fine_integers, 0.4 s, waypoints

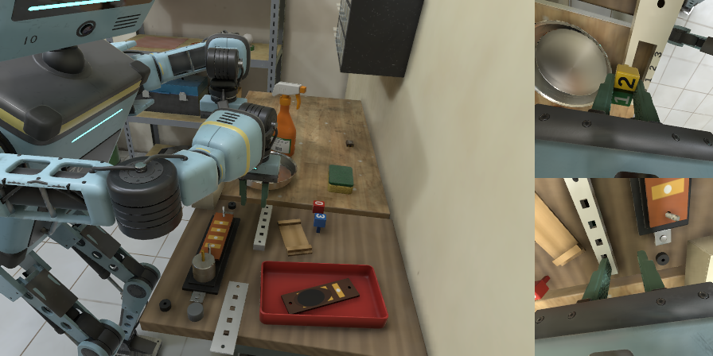R 495 74 51, 0 -1 -100, -100 -9 0, 38. L 379 204 127, 0 -1 -100, -100 -9 0, 27. Base. Camera 655 -587 563, -16 82 -55, 97 22 4
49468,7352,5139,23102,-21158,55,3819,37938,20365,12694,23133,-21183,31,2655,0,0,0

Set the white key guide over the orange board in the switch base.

52034,4670,4890,23096,-21165,48,3819,37949,20340,12697,23134,-21184,25,2044,5,-2,0
